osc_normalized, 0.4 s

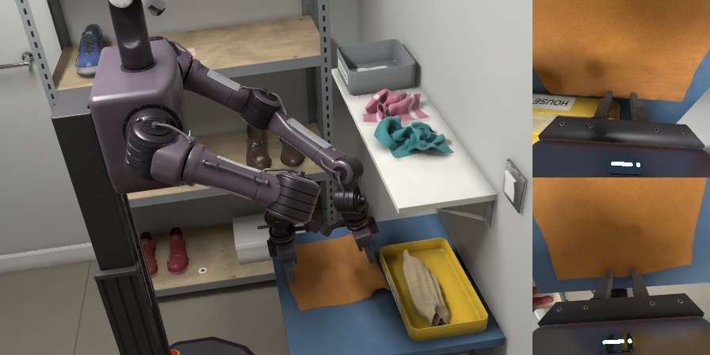R 344 -68 22, 7 0 -100, 1 -100 0, 31. L 573 -49 24, 27 1 -96, -1 100 0, 32. Base. Camera 240 -1318 1207, 4 82 -57, 99 -12 -9

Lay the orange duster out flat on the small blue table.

[-0.001, 0.004, -0.035, 0.000, 0.000, 0.000, 0.43, 0.003, 0.004, -0.033, 0.000, 0.000, 0.000, 0.42, 0.000, 0.000, 0.000]
